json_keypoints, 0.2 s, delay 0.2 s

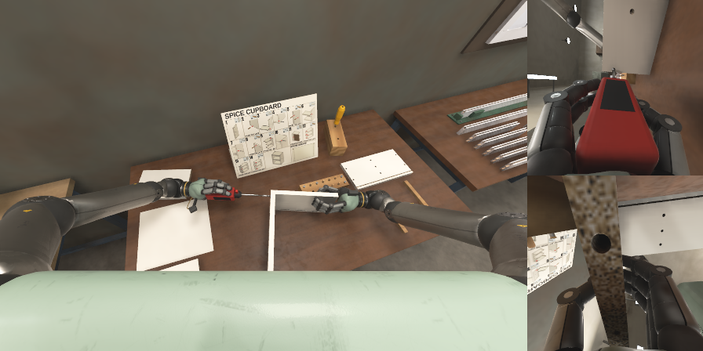R 442 -202 115, 3 100 0, -100 3 3, 9, tips 0 -14 144, 23 12 146, 0 13 146, -23 13 146. L 467 135 115, -7 -100 -3, -1 3 -100, 35, tips 0 24 144, 23 -27 146, 0 -28 146, -23 12 137. Base. Head 0 57. Camera 123 1 774, 54 0 -84, 0 -100 0
{"right": {"points": [437.8, -321.8, 115.1, 456.0, -202.3, 114.2, 427.0, -201.4, 115.1], "thumb": [0.0, -14.0, 143.8], "index": [23.0, 12.1, 146.2], "middle": [0.0, 12.8, 146.0], "ring": [-23.0, 13.4, 146.2]}, "left": {"points": [475.5, 254.6, 118.5, 467.2, 135.8, 87.4, 467.6, 134.1, 142.4], "thumb": [0.0, 24.3, 143.7], "index": [23.0, -27.4, 145.9], "middle": [0.0, -28.5, 145.5], "ring": [-23.0, 12.2, 136.6]}, "base": [0.0, 0.0, 0.000], "head": [0.001, 1.000]}

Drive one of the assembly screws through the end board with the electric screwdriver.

{"right": {"points": [438.7, -312.2, 113.4, 452.4, -192.5, 112.3, 432.4, -191.9, 113.3], "thumb": [0.0, 23.1, 118.8], "index": [23.0, -9.9, 136.2], "middle": [0.0, -9.3, 135.3], "ring": [-23.0, -9.6, 136.2]}, "left": {"points": [474.9, 245.7, 119.3, 466.5, 126.6, 95.3, 466.5, 125.4, 135.9], "thumb": [0.0, -12.7, 122.7], "index": [23.0, -1.9, 138.4], "middle": [0.0, -1.5, 137.5], "ring": [-23.0, 12.1, 136.5]}}
